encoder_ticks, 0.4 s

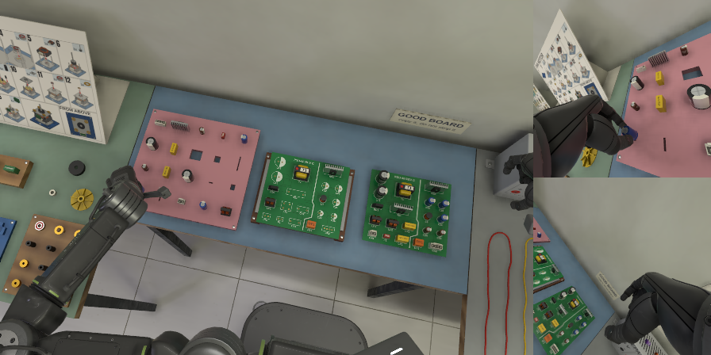R joints 153 59 -121 121 103 -69 44, 439 -199 356, 0 0 -100, 97 26 0, 29, tips 13 10 104, 12 68 105, 6 37 63, -8 34 56, -18 32 50. L joints 100 106 -117 121 43 -60 70, 376 509 56, 0 0 -100, -77 -64 0, 2, tips 13 -30 104, 13 -53 105, 6 -37 59, -8 -34 52, -17 -33 48. Torso joints 668. Base. Camera 152 145 1009, 31 7 -95, 22 -98 0
3785,2719,670,3425,3215,1262,2548,29,13,10,104,12,68,105,6,37,63,-8,34,56,-18,32,50,3189,3254,718,3428,2537,1365,2848,2,13,-30,104,13,-53,105,6,-37,59,-8,-34,52,-17,-33,48,668,0,0,2048

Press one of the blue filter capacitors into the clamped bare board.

3785,2719,670,3424,3215,1263,2547,30,13,10,104,12,68,105,6,37,62,-8,34,55,-18,33,50,3213,3231,784,3490,2756,1449,2438,0,14,-39,101,14,-44,102,6,-37,54,-9,-34,49,-17,-33,46,668,0,0,2048
